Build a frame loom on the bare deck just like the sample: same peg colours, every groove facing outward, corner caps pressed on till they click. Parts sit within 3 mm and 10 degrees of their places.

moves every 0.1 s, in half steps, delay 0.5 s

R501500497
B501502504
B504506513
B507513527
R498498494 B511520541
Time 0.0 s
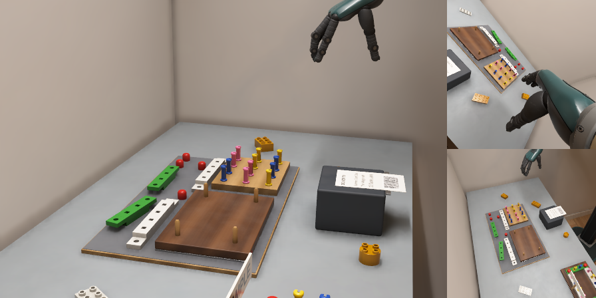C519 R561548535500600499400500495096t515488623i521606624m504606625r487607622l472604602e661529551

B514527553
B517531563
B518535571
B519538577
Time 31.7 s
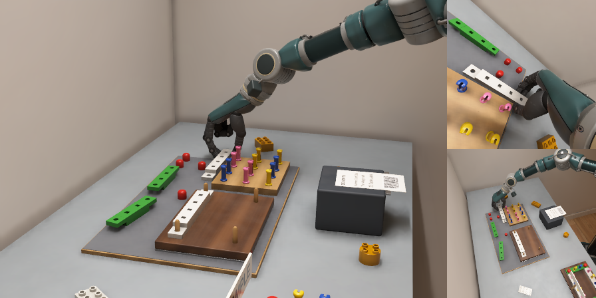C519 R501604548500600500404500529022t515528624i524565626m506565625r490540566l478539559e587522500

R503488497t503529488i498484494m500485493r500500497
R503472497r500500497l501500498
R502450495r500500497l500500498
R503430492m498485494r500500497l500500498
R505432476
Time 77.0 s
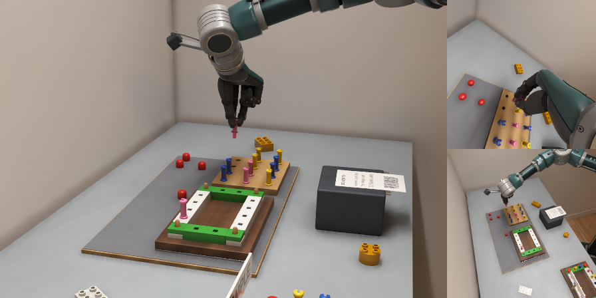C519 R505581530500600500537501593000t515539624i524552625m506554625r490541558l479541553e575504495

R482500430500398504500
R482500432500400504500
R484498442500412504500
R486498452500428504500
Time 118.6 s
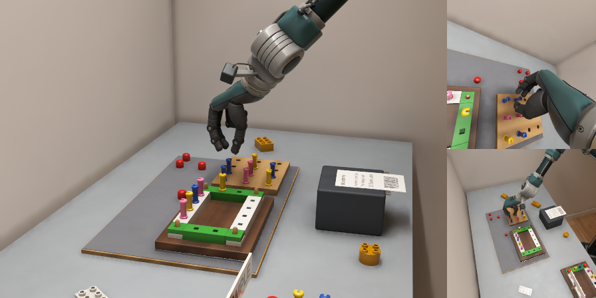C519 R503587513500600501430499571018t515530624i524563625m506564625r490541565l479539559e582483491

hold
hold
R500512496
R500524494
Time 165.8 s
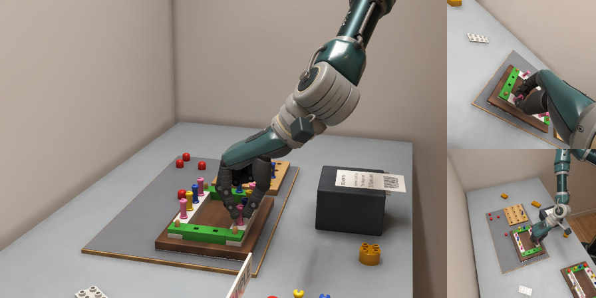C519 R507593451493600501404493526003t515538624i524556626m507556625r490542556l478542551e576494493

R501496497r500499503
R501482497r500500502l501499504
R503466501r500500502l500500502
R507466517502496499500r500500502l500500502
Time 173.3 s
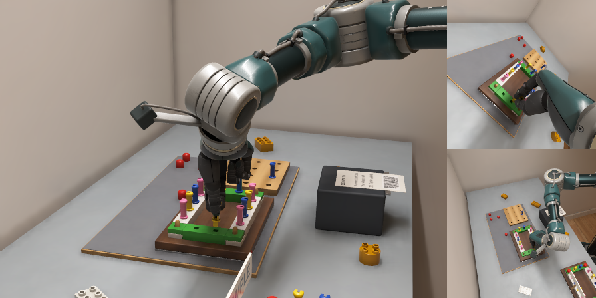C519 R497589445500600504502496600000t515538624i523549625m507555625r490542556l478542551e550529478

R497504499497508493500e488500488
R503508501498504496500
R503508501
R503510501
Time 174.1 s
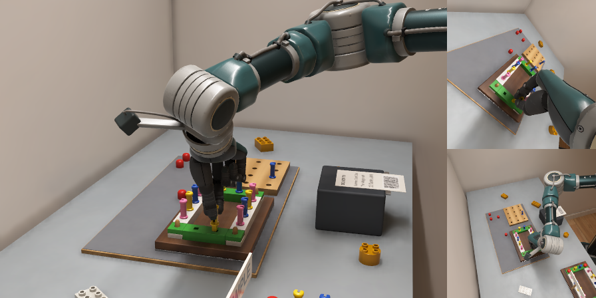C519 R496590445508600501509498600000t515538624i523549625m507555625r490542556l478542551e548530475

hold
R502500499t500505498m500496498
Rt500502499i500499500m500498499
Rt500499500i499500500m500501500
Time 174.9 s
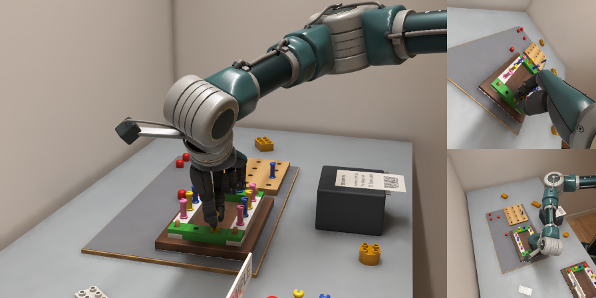C519 R496593445508600501510498600000t515539624i524550625m506555625r490543556l478542551e548531475

Rt500494500i500512500m500507500r500499502l500500503
Rm500504500r500498506l500499503
Rr500499504l501498506
Rr500497504l501499503
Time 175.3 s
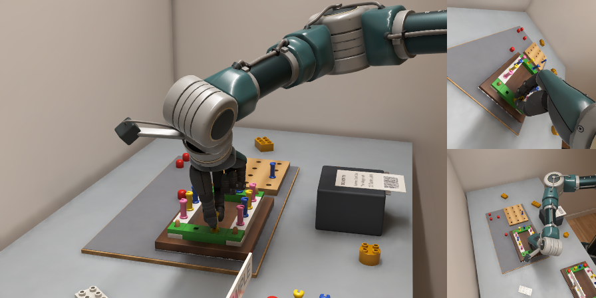C519 R496593445508600501510498600003t515537624i523551625m506558625r490543556l478542551e548531475

R504492500r500498503l500500503
R509484501r500499503l500500502
R510472502500498500500
R510464509500496500500r500501502
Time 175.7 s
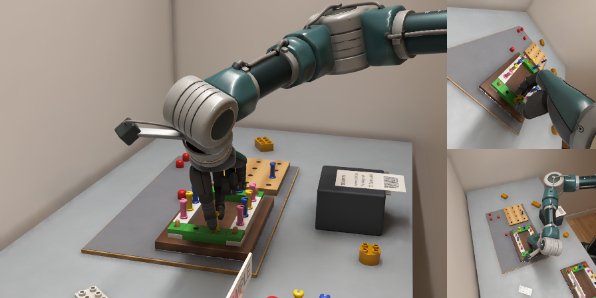C519 R496593445508600501510498600017t515531624i523562625m506564625r490541560l478541554e548531475

R516470532498488501500l501500501
R525486561499478503500
R540496592497466503500r500500501l500499501e563360552
R549498612497458503500e578340541
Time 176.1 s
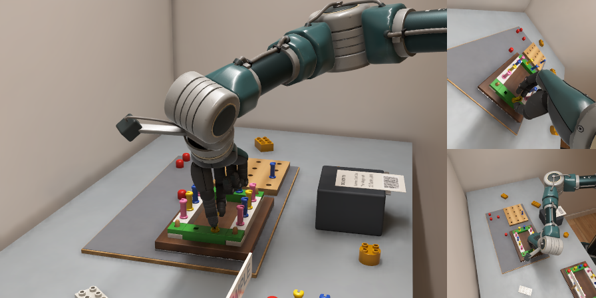C519 R496592445508600501509498600018t515530624i523563625m506563625r490539564l478540558e548530475

R553496623497454503500e590342528
R555496622497452503500e590368512
R553496623495454504500
R552496624497454503500
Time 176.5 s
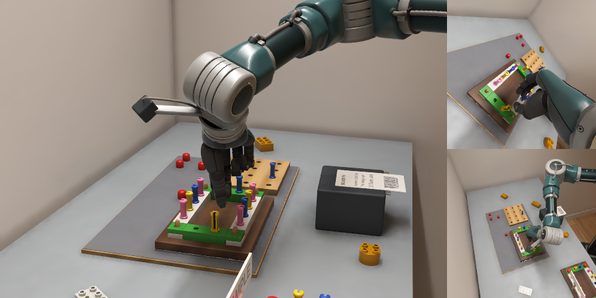C519 R500587454507600501498499600018t515530624i523564625m506563625r490540566l479540559e553519481

R551496622498454505500
R551498617498454505500
R544500601500460504500
R535504579499470503500
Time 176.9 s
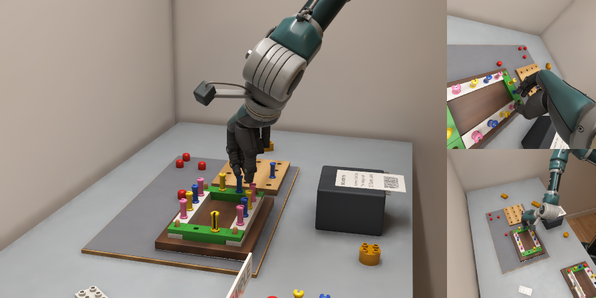C519 R511587479504600501466501594018t515530624i523564625m506563625r490540566l478539560e570488487

R521514545499482503500
R508524520
R501522502
R498510496502500499500
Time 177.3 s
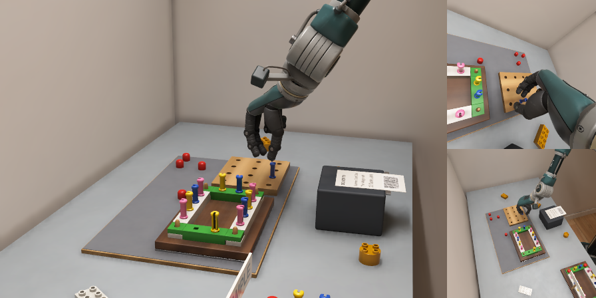C519 R521587504501600500438501579018t515530624i523564625m506563625r490540566l478539560e586474487

hold
hold
R501512497
R500524496
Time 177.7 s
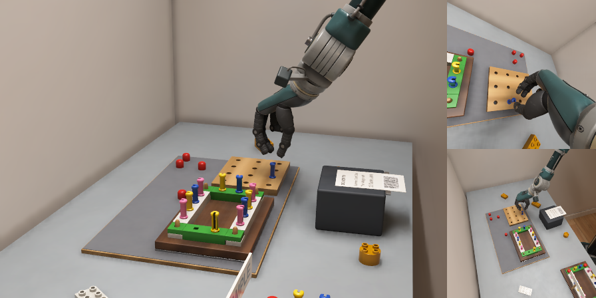C519 R525591513500600499430500571018t515530624i523564625m506563625r490540566l478539560e593476490

R500532496
R501530497
R501520497
hold
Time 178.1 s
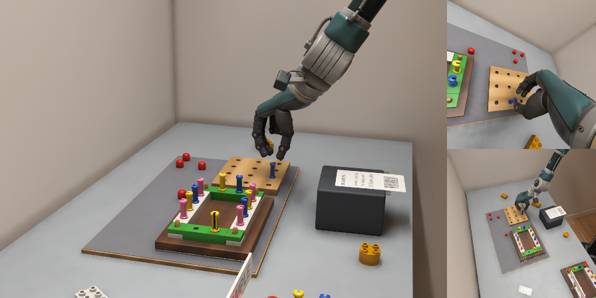C519 R525591512500600500430500571018t515530624i523564625m506563625r490540566l478539560e592477491

hold
hold
Rt500503500i500496500m500496500
hold
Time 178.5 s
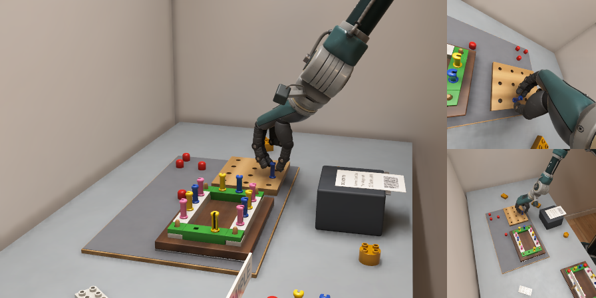C519 R525598512500600500430500571018t515530624i523564625m506563625r490540566l478539560e591482493

Ri500496500m500495500
Rt500503500i500496500m500495500
Ri500496500m500495500
Rt500503501i500496500m500495500
Rt500503500i500496500m500495500
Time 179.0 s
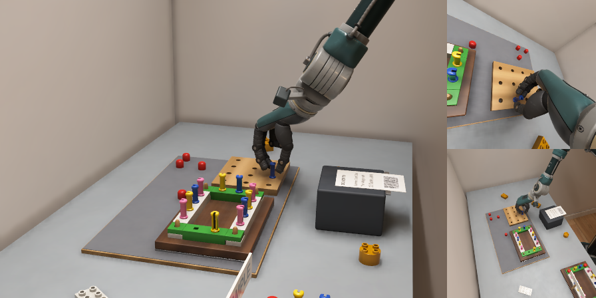C519 R525598512500600500430500571015t515532624i523562625m506561625r490540566l478539560e591483493

Rt500504500i500495500m500496500
Rt500500499m500500499
Rt500505499i500499499m500499499r500501499
Rt501510497i499498498m500497498r500500497l501500497
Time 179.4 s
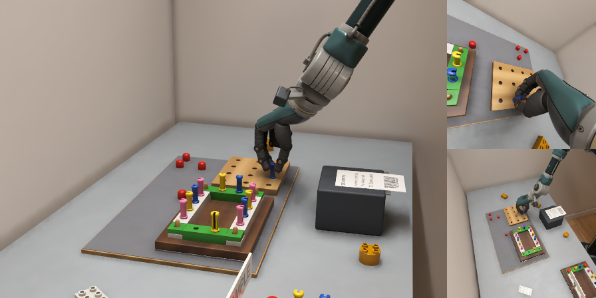C519 R525598512500600500430500571006t515535624i523557625m506555625r490540566l478539560e591483493

Rt501507498i499499499m500497499
Ri499497499r500500497e490498498
Rt500504499r500500497l501501497e476492490
Rr500500497e467486483
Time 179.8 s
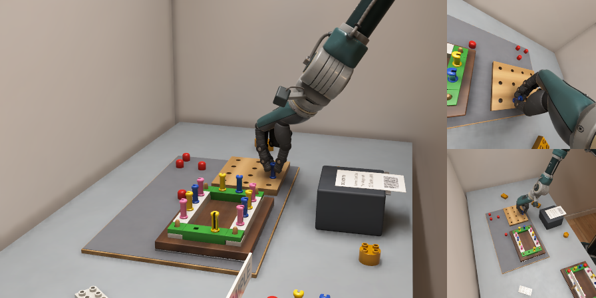C519 R525598512500600500430500571003t515535624i524553626m506553625r490540566l478539560e591483493

Rr500501498e464486482
Rr500501498l500501498e466488482
R501486497e477482481
R501470497e490474480
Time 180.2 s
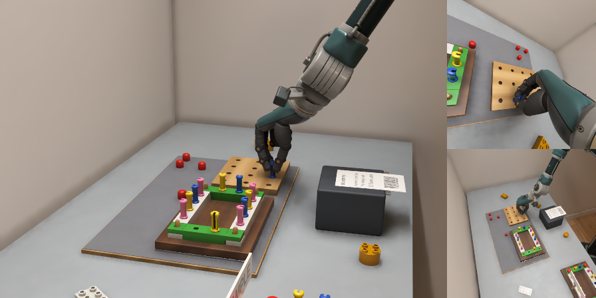C519 R525598512500600500430500571000t516538624i524555625m506552625r490540562l479539557e591482493

R501444497e499454472
R500424496500502500500e499438457
R491426478500512500500e478436442
R477446455500524500500e447448431
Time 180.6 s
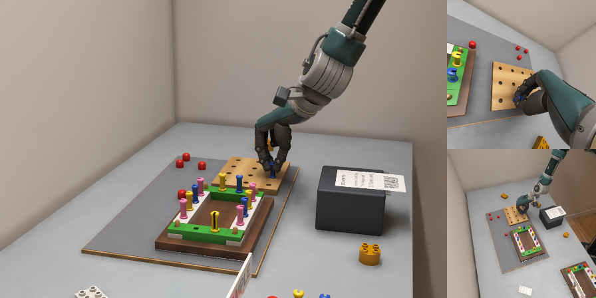C519 R525598512500600500430500571001t516537624i524554625m506552625r490541559l479540554e585479490

R460474424500542500500e416468422
R445492399502556499500t500506498i499496498r500501499e403490423
R440502382501566497500t500507498i499495498
R440502378501570497500t500508498m500497499l500501499
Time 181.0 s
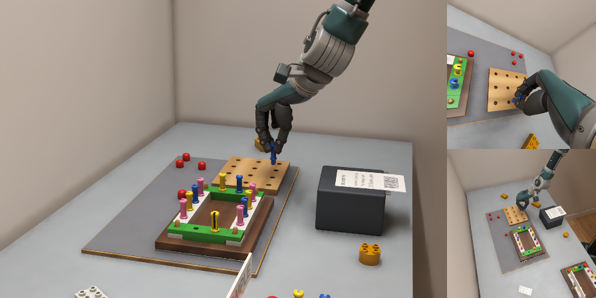C519 R524584511500600500432500573000t516538624i524554625m506552625r490541559l479541553e584466481

R440500378501570497500r499501498
R438500378500570500500t500507498l500501498e422562478
R438500378500570500500e418570469
R439498380502568499500r500501499e416570450
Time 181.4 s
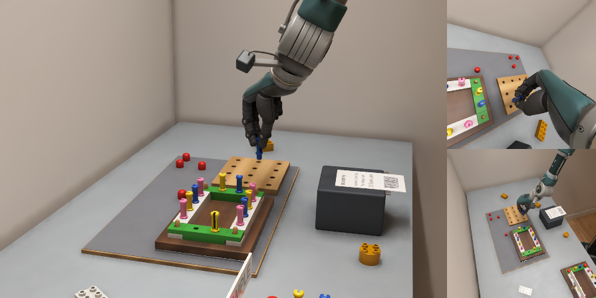C519 R515580496500600501457499590000t515538624i524554625m506552625r490541559l479541553e571462469

R444498391502562499500e422558428
R452500405501554502500e435548421
R467510431499538503500
R485524463498522501500
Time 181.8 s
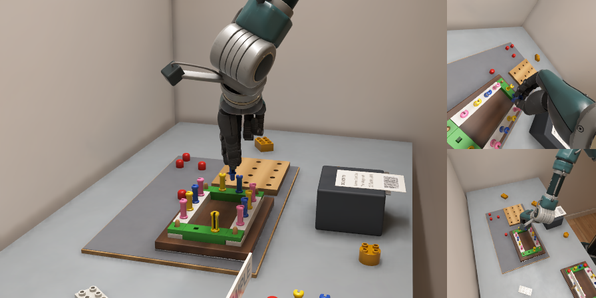C519 R502581471502600502505498600000t515538624i524554625m507551625r490542557l478542551e555470461

R495534489
R499534498t500506498
R502522499t500504499i499496499m499499500l500499501
R502508499r500500501
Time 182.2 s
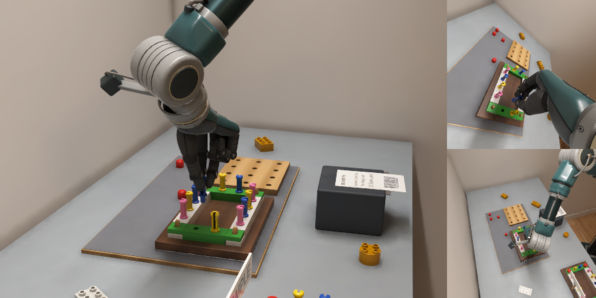C519 R490581450503600503546496589000t515538624i524554625m507551625r490543556l478542551e540481448

R502500499m500498499r500499502
Rl501500501
hold
hold
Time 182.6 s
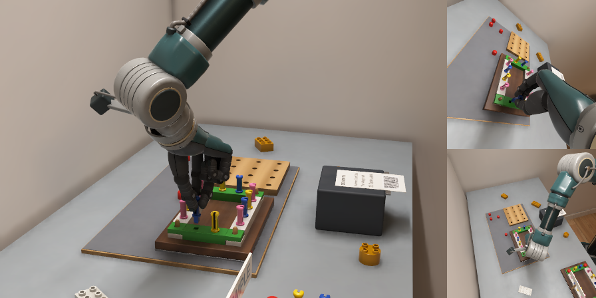C519 R489588447504600502551496586000t515538624i524554625m507551625r490543556l478542551e535487443

hold
R504496500
hold
hold
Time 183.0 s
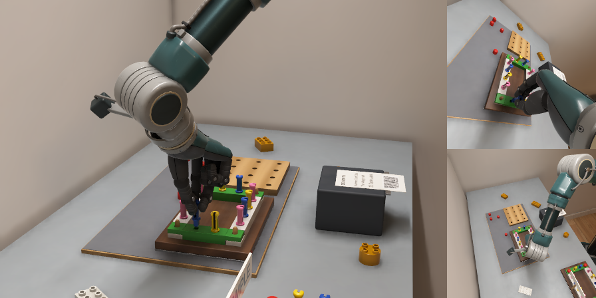C519 R489588447503600502551497586000t515537624i524554625m506551625r490542558l478541552e535488443

hold
R503500501501498502500
R502500499502494504500
R504500498502490506500
R504502498
R504506500
R503508501
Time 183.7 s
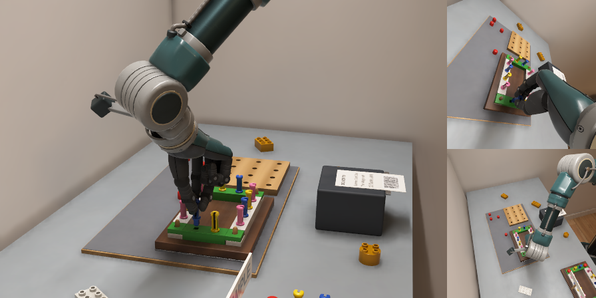C519 R489588447503600502551497586000t515537624i524554625m507551625r490542558l479541552e535488443

R503510501
R503510501
R504508498
R504508498
